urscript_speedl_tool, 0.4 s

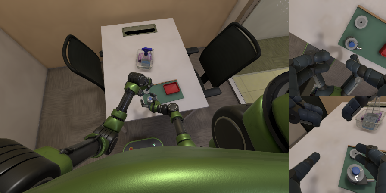R 15 882 381, -50 42 76, 83 0 55, 69, tips 0 -44 146, 12 42 146, -12 42 146. L -1 824 401, -6 100 -4, 80 7 60, 27, tips 0 22 129, 12 -21 131, -12 -21 131. Base. Camera 1806, 0 91 41, 100 0 0

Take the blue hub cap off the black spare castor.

speedl(in_tool([0.000, 0.001, 0.001, 0.00, 0.00, 0.00]), a=5) # right
rq_move(114) # right
set_thumb([0.000, 0.000, 0.000]) # right
set_index([0.000, 0.000, 0.000]) # right
set_middle([0.000, 0.000, 0.000]) # right
speedl(in_tool([0.001, 0.001, 0.001, 0.00, 0.00, 0.00]), a=5) # left
rq_move(201) # left
set_thumb([0.000, 0.000, 0.000]) # left
set_index([0.000, 0.000, 0.000]) # left
set_middle([0.000, 0.000, 0.000]) # left
set_base([-0.021, -0.244, 0.442])
